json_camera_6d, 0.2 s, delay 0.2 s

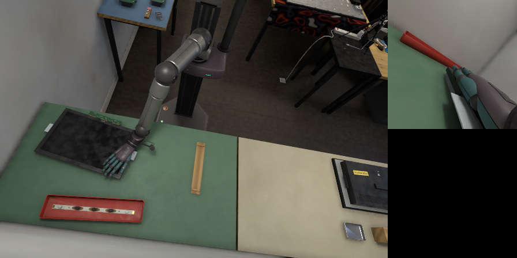R -394 209 1070, -41 76 50, -39 35 -85, 30, tips 55 104 74, 27 143 97, 5 153 102, -17 145 97, -40 123 85. Base. Camera 1922, 16 -46 -87
{"arm": {"position": [-0.394, 0.209, 1.070], "rotation": [0.820, 0.551, -0.155, -0.394, 0.348, -0.851], "gripper": 0.030, "thumb": [0.055, 0.104, 0.074], "index": [0.027, 0.143, 0.097], "middle": [0.005, 0.153, 0.102], "ring": [-0.017, 0.145, 0.097], "little": [-0.040, 0.123, 0.085]}, "base": [0.000, 0.000, 0.000]}

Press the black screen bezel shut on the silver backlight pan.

{"arm": {"position": [-0.397, 0.217, 1.084], "rotation": [0.822, 0.545, -0.167, -0.368, 0.285, -0.885], "gripper": 0.029, "thumb": [0.054, 0.104, 0.074], "index": [0.027, 0.143, 0.097], "middle": [0.005, 0.153, 0.102], "ring": [-0.017, 0.145, 0.097], "little": [-0.040, 0.122, 0.086]}, "base": [0.000, 0.000, 0.000]}
